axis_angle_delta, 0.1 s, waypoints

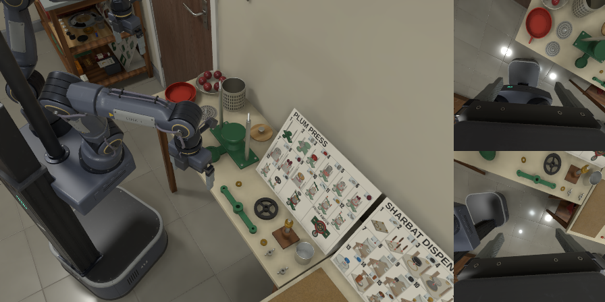R 69 -587 351, 0 0 -100, 0 -100 0, 110. L 373 -54 386, 0 0 -100, 0 -100 0, 110. Base. Camera -388 -1041 1236, 51 37 -78, 58 -81 -1

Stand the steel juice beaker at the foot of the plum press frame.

stay
